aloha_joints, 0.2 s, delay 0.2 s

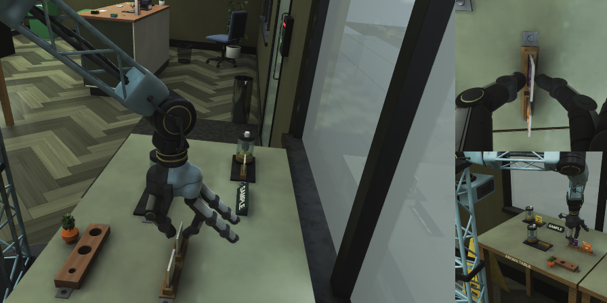R joints 79 86 48 99 -96 44 35, 550 -418 926, 8 -2 -100, 97 -22 9, 13, tips 0 -19 175, 30 123 159, 0 17 178, -30 122 159. Torso joints 865. Camera 521 -1028 1446, 18 87 -46, 98 -16 8
[1.377, 1.504, 0.846, 1.720, -1.677, 0.771, 0.603, 0.09, 0.000, -0.019, 0.175, 0.030, 0.123, 0.159, 0.000, 0.017, 0.178, -0.030, 0.122, 0.159, 0.865]

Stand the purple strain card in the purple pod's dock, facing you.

[1.377, 1.507, 0.843, 1.716, -1.679, 0.768, 0.601, 0.03, 0.000, -0.015, 0.176, 0.030, 0.125, 0.156, 0.000, 0.013, 0.178, -0.030, 0.124, 0.157, 0.865]
